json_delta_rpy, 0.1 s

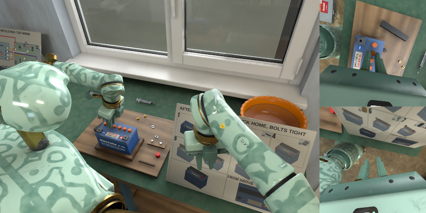R 402 -263 228, 0 -1 -100, 63 -77 1, 21. L 424 174 134, -6 27 -96, 97 24 0, 13. Base. Camera 56 -415 772, 57 49 -66, 60 -80 -8

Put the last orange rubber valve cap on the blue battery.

{"left": {"position": {"x": -1.5, "y": 0.1, "z": -0.1}, "grip": 0.11}}
